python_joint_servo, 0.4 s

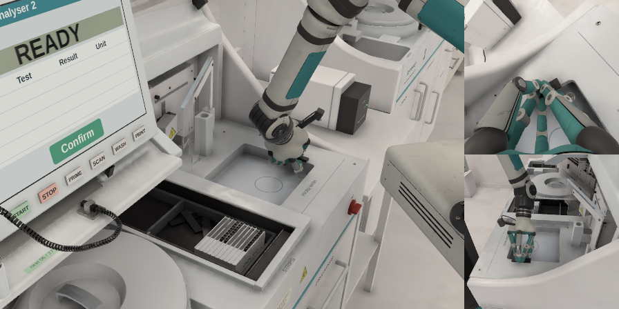R joints -38 57 100 -75 47 -31, 588 188 52, 50 -50 -70, -50 50 -71, 29, tips 0 -13 147, 7 -3 151, 15 23 147, -15 22 146, -7 -3 151. Torso joints 878. Camera -553 695 792, 82 -24 -52, -26 -96 4
arm.servo_j([-0.661, 0.998, 1.751, -1.311, 0.817, -0.544])
arm.gripper.move(0.029)
arm.move_thumb(0.000, -0.013, 0.147)
arm.move_index(0.007, -0.003, 0.151)
arm.move_middle(0.015, 0.023, 0.147)
arm.move_ring(-0.015, 0.022, 0.146)
arm.move_little(-0.007, -0.003, 0.151)
torso.move(0.878)

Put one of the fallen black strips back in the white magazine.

arm.servo_j([-0.660, 0.987, 1.759, -1.306, 0.814, -0.552])
arm.gripper.move(0.012)
arm.move_thumb(0.000, -0.009, 0.144)
arm.move_index(0.000, 0.006, 0.146)
arm.move_middle(0.012, 0.017, 0.145)
arm.move_ring(-0.013, 0.017, 0.145)
arm.move_little(-0.001, 0.005, 0.147)
